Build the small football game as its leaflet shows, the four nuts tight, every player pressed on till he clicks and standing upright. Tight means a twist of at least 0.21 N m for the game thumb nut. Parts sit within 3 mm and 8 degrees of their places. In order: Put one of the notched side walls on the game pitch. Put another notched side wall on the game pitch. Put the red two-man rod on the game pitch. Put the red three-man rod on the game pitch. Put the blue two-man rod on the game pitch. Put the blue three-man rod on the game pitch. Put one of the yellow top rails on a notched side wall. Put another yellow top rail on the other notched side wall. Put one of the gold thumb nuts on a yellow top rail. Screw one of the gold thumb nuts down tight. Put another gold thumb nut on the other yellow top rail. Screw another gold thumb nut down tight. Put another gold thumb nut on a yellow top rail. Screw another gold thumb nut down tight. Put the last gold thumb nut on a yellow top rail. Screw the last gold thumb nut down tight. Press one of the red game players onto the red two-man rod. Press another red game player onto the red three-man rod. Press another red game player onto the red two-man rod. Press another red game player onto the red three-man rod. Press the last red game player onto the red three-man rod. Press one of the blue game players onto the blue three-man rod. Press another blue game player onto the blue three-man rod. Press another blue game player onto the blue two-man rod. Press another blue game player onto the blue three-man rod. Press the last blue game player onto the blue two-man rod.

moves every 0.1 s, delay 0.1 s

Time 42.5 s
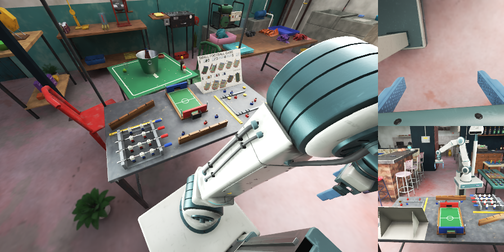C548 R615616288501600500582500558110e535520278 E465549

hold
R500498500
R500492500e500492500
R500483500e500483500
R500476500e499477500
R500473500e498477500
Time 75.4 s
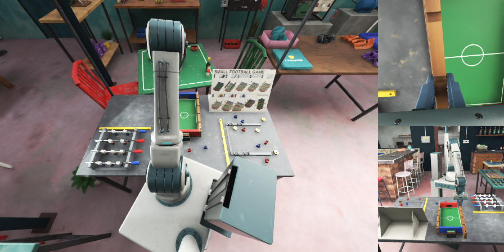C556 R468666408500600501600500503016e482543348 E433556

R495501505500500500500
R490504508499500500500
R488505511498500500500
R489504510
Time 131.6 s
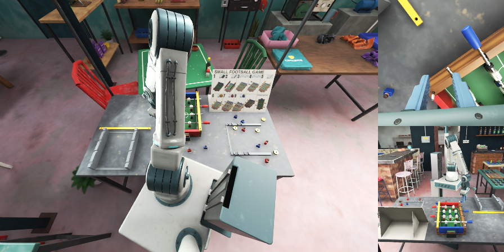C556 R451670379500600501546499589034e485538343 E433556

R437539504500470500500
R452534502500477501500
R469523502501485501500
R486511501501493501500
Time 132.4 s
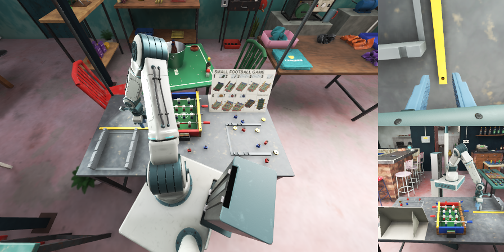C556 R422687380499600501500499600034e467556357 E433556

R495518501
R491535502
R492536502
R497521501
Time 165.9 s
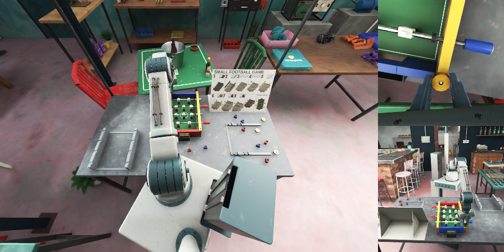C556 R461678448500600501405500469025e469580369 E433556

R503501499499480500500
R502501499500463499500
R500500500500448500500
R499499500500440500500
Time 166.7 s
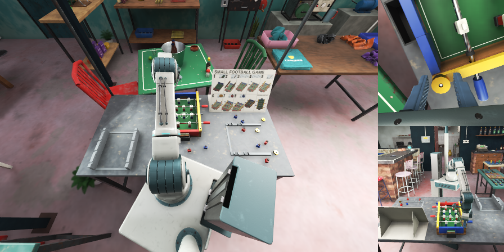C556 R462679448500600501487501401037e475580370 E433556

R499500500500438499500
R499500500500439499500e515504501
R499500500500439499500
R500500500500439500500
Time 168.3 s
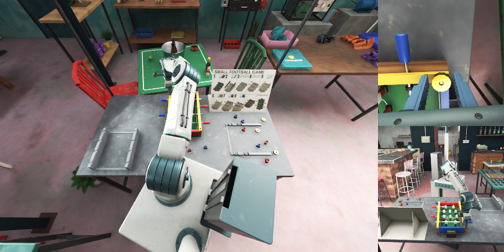C556 R462679448498600501482498598037e495588371 E433556

R499500500500438499500e506511501
R500500500501438500500
R500500500501444500478
R500499500500471500500
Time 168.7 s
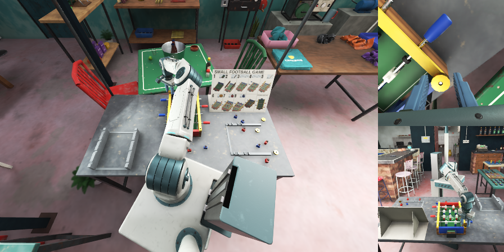C556 R462679448499600500414499550037e497592371 E433556

R500500500500504500500
R500500500500534500500
R500500500500552500500e497494499
R500500500500560501500
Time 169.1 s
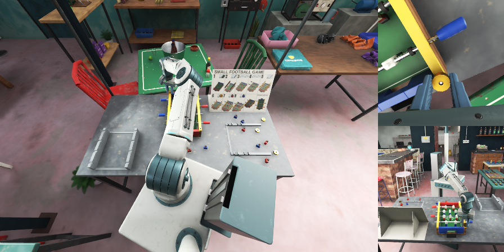C556 R462679448499600500410499544026e497592371 E433556

R500500500500562501500
R500500500500562501500
R500500500499562501500e493493499
R500500500499561501500
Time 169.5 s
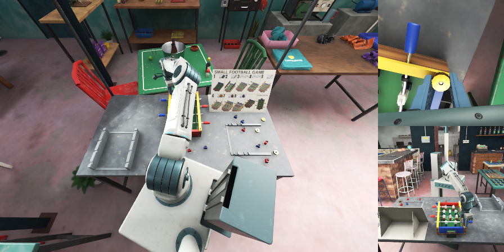C556 R462679448499600501474498597025e495588371 E433556

R500501499500561501500
R501501499500562500500e492492499
R501501499499562500500
R501501499499562501500
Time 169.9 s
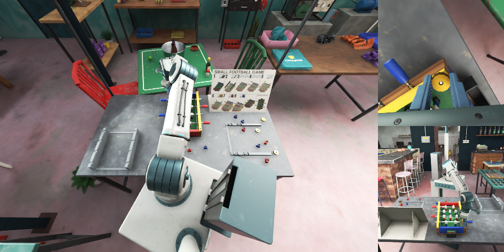C556 R462679448499600502556499583025e492585371 E433556

R501501499499561501500
R501501499499562501500
R502501499499562501500e490496500
R502501499499562501500
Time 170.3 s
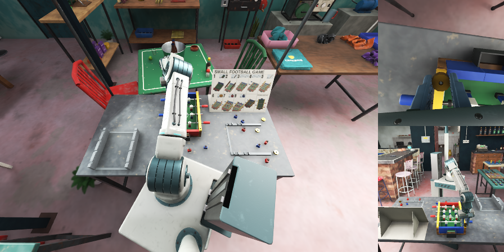C556 R462678448500600503599500511025e486582370 E433556

R502501499499562501500
R502501499499562501500
R502501499499562501500e489499500
R502501499499561501500
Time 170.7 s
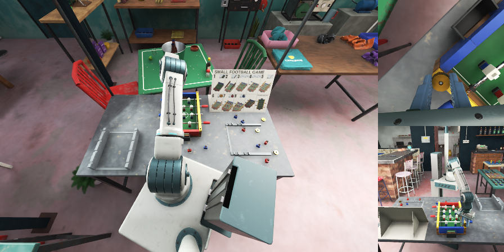C556 R462679448500600503573502431025e481580370 E433556

R502501499499561500500
R503501499499562500500
R503501499499562500500e489500499
R503501499499562500500
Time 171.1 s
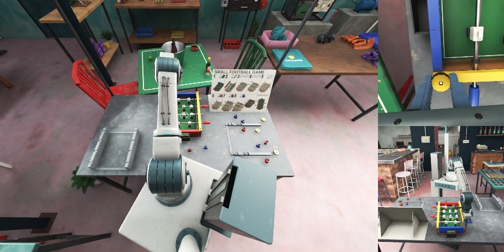C556 R462678448500600502496502400025e476580370 E433556

R503501499499562500500
R503501499499562500500
R503501499499558500500
R503501499499538500500
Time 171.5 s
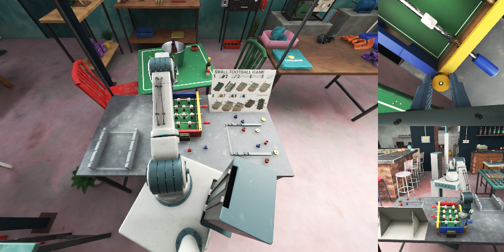C556 R462678448500600501421500439025e471580369 E433556

hold
hold
hold
R500500500500500500500
hold
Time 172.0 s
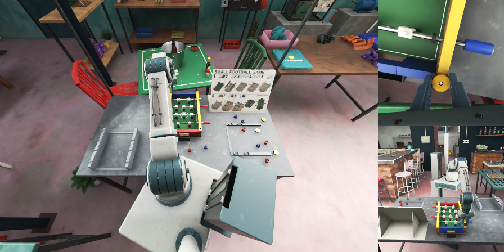C556 R461679448499600501405500468025e468580369 E433556

hold
R501500500
R500500500500500500500
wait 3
R502500500499490500512
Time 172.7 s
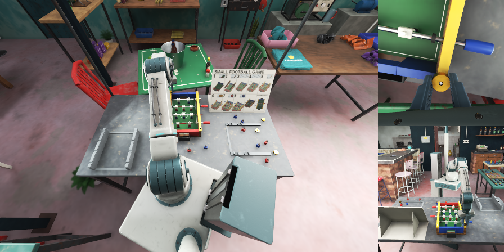C556 R461679448500600501405500469025e468580369 E433556

R503501499499479500500
R503501499500462500500
R500500499501449500500
R499499500501441499500
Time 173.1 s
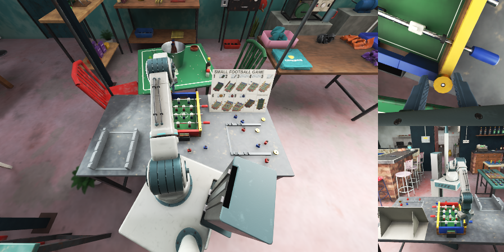C556 R462679448500600500417500444037e470580369 E433556

R499500500500439499500
R499500500500439500500e516502502
R500500500500439500500
R500500500500439500500
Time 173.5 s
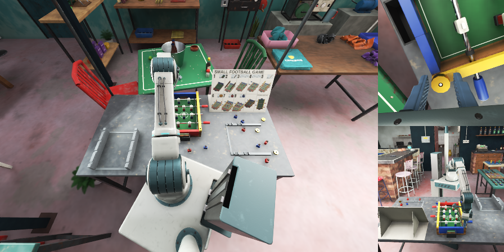C556 R462679448500600501486501401037e475580369 E433556

R499500500500439500500
R500500500500439500500
R500499500501439500500e516502501
R500500500501439500500
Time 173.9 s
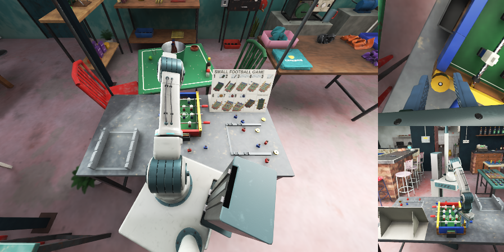C556 R462679448500600501566501425037e480581370 E433556

R499500500500439500500
R499500500500439499500
R499500499500439500500
R499500499501439500500e514506502
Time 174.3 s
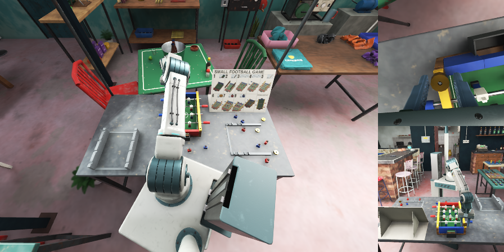C556 R462679448500600502600500500037e485582370 E433556

R501500500501439500500
R500500500501439500500
R499500500500439499500
R499499500500439499500
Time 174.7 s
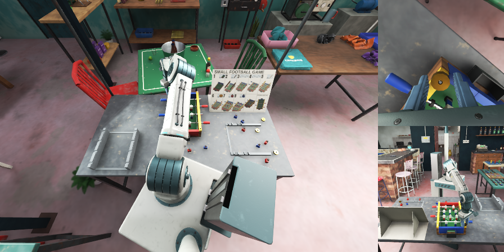C556 R462679448498600502565500576037e491585371 E433556

R500500500500439499500e511510500
R500500500501439500500
R500500500501445500478
R500500500500472500500
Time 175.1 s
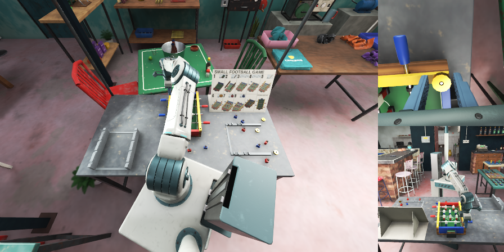C556 R462679448499600501486499599037e494588371 E433556

R500500500500504500500
R500500500500533500500
R500500500499550500500
R500500499499558500500e493494499
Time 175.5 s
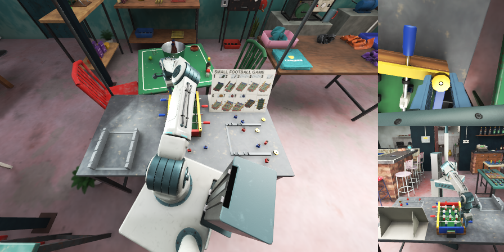C556 R462679448499600501479499598026e494588371 E433556

R501500499499560500500
R501500499499560500500
R501500499499559500500
R501500499499559501500
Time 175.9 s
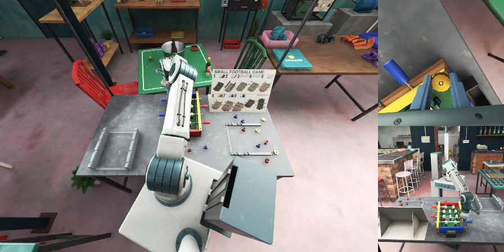C556 R462679448499600502557499582025e491585371 E433556

R501501499499559501500e490494499
R502501499499560500500
R502501499499558500500e491497500
R502501499499547500500
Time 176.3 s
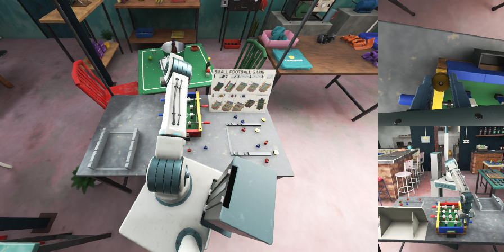C556 R462679448499600502599500513025e486582370 E433556

R502501499499535501500
R502501499499528501500
R502501499499527500500
R502501499499527500500
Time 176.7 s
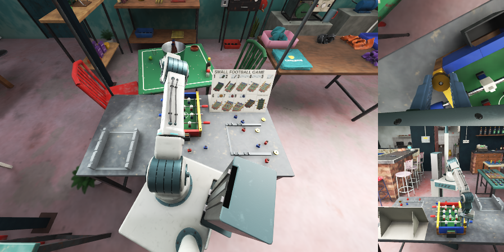C556 R462679448500600502591501459025e483581370 E433556

R502501499500527500500
R502501499500526500500
R502501499500526500500
R502501499499526500500
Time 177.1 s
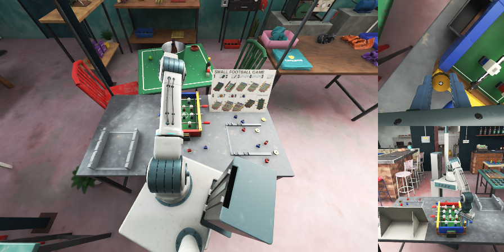C556 R462679448500600502570502428025e480581370 E433556

R502501499499527500500
R502501499500527500500e498500500
R502501499500527500500
R502501499500526500500
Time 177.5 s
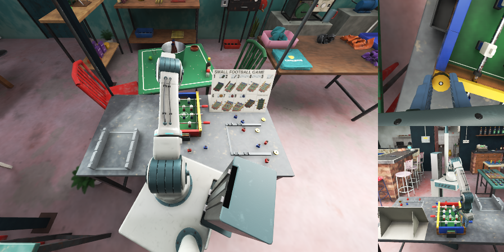C556 R462679448500600502539502408025e478580370 E433556

R502501499500526500500
R502501499499527500500
R502501499499526500500
R502501499500521500500
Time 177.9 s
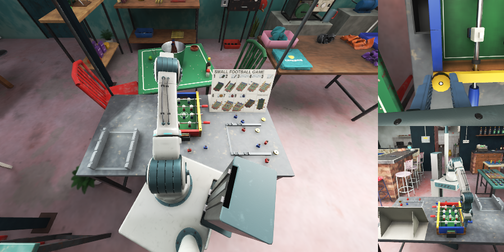C556 R462679448500600501504501400026e476580370 E433556

R500500500500496500500
hold
hold
hold
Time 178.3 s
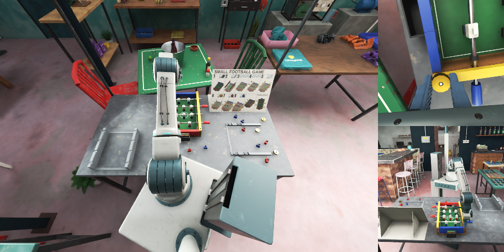C556 R461678448500600501497501400026e475580370 E433556

hold
R500500500500499500515
hold
hold
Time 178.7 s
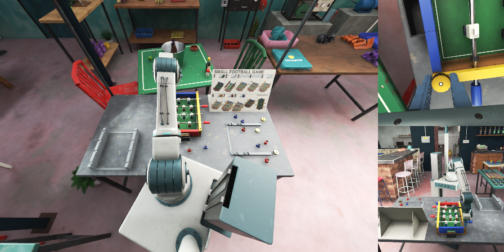C556 R462679448500600501497501400040e475580370 E433556

hold
R500499500
R500493500
R501486499
R508477496500498500500
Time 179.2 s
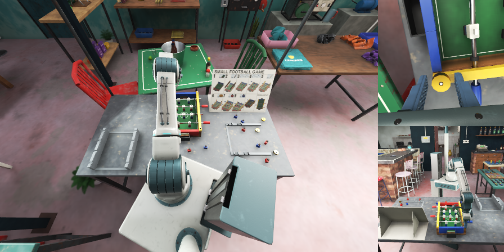C556 R462678448500600501498501400040e475580369 E433556

R518472491500497500500
R535475483500494500500
R548485476500491500500
R557494472500489500500e538472484
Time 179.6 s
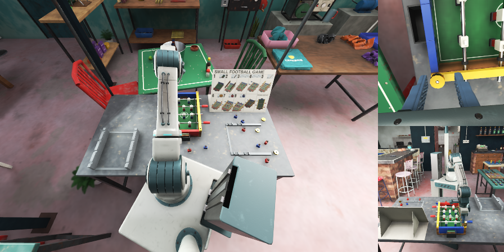C556 R469668445500600501503501400040e480570366 E433556

R560498471499489500504e540477484
R561499471499489500500e539481483
R560500471500489500500e537483483
R560500471500489500500e536486482
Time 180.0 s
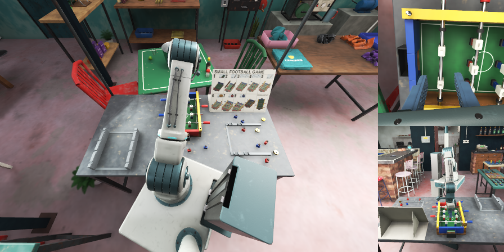C556 R493666434500600501518501402040e495559359 E433556

R561499471500489500500e536489481
R561500471499489500500e535492481
R560500470499489500500e535493480
R560500471500489499500e535495480
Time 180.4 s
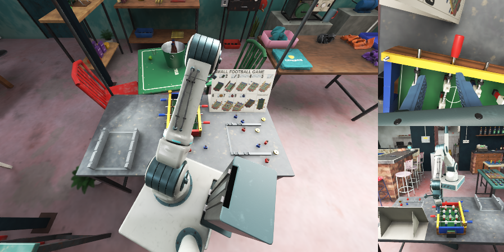C556 R517666422500600501533501406044e510554351 E433556

R560500471500489499500
R560500471500489500500
R560500471500489500500
R561500471500489500500
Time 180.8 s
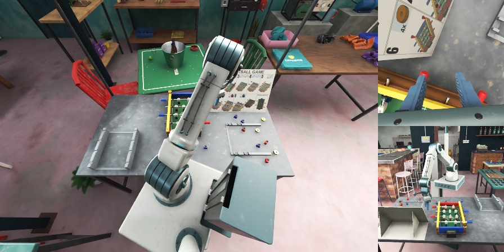C556 R542667410500600501548501412044e524553343 E433556

R561500472500489500500e533506477
R560500472500489500500e533509477
R560500471500489500500e532510477
R560502471500489499500e530513479
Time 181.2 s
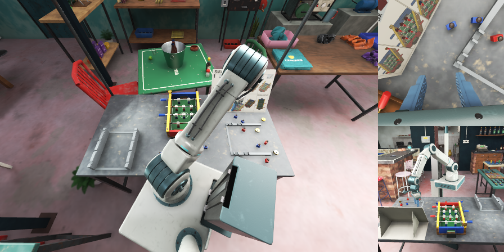C556 R567666399500600501561501421044e537555334 E433556

R561506472500489499500e531518480
R561518472500489500500
R560529472500489500500
R558539472500489500500
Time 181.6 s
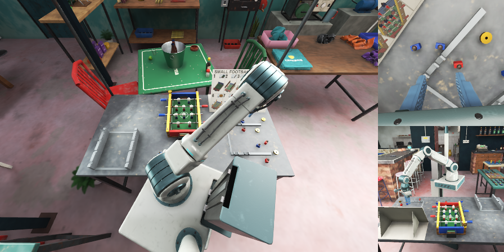C556 R592669387500600501573501431044e550562325 E433556

R554540475500490499500
R541533480500493499500
R527521488500495499500
R512510495
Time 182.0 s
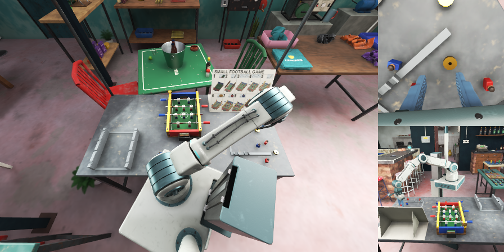C556 R613685377500600500581500442044e561580322 E433556

R504503499
hold
hold
hold
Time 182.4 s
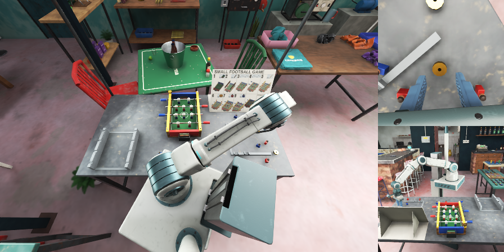C556 R616687375500600500582500443044e562583321 E433556

R499518501
R499535502e505525503
R498537502
R500521501
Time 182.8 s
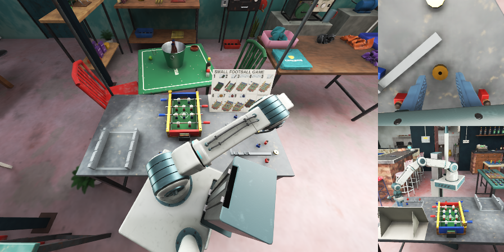C556 R616694376500600500582500443044e563588322 E433556

R499508500
R500503500
hold
R500500500501500500472
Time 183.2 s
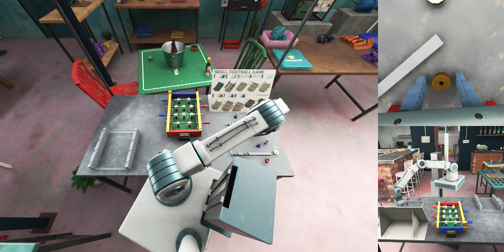C556 R616700376501600500582500443044e564592323 E433556

hold
hold
hold
hold
hold
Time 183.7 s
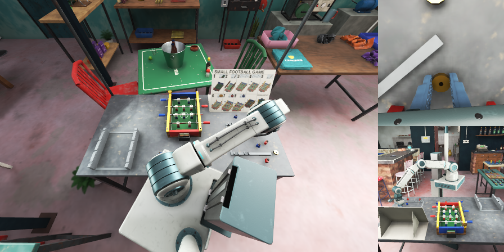C556 R616700376501600501582500443026e564592322 E433556

R500493500
R499485501
R492471505500498500500
R482461512499495500500
R467453524499491500500
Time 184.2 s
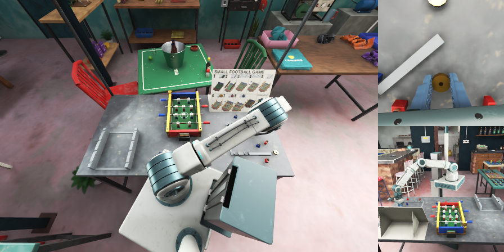C556 R615694377500600501583500444026e563587322 E433556

R454451533500487500500
R447451537500484500500e475460510
R445450539500484500500e474465510
R444451540500484501500e473470512
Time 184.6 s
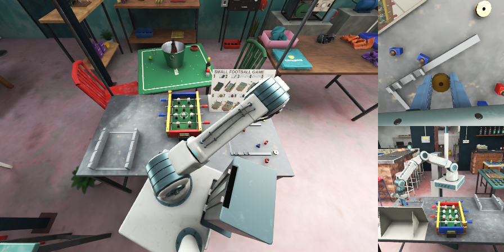C556 R599675388501600501591499458026e554570326 E433556

R444451540500484500500e472472513
R444451540499483500500e472477514
R445451540500483500500e472481515
R445451541500484501500e473486516
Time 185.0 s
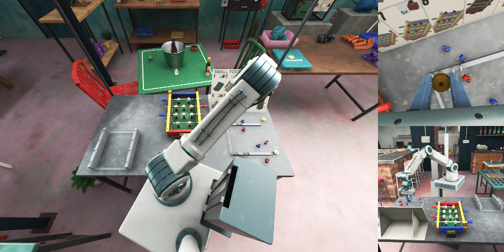C556 R576655405501600501598499480026e543558331 E433556

R444452540500484501500e473489517
R444456540500484500500e473494520
R444465540500484500500e474501523
R444482540500484500500e475510528
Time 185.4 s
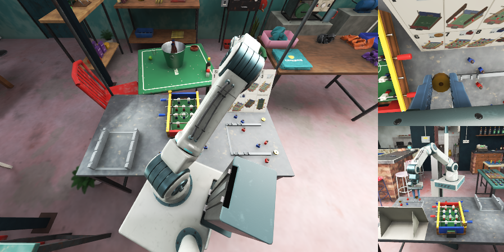C556 R553635421500600501600500503026e532554337 E433556

R445499541500483500500e476518532
R444518541500483500500e476526535
R446533540500484500500e476534536
R452544534500486500500
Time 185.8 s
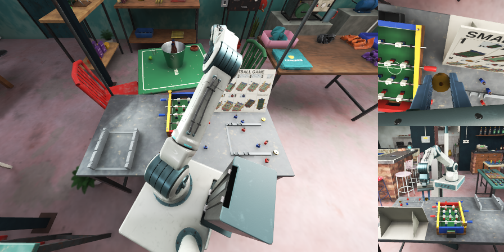C556 R530633437500600501597500526026e522560350 E433556

R462548527501489500500
R477549516501494500500
R490548507501497500500
R498547502
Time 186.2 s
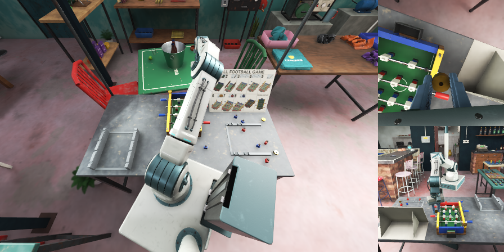C556 R514652448500600500591500541026e514575362 E433556

R500544500
R500534500
R500521500
R500509500
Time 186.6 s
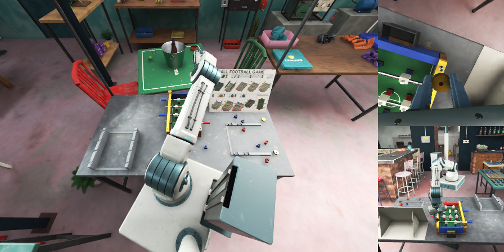C556 R513670449500600501591500542026e514583364 E433556

hold
hold
hold
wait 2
R500501500
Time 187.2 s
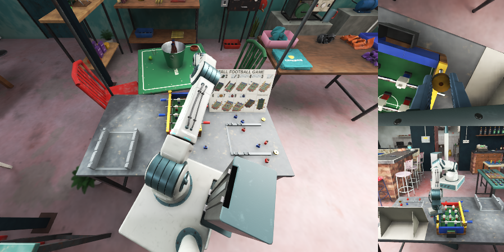C556 R513672449500600501591500542026e514584365 E433556

R500503501
R499505502
R499505502
R499505501
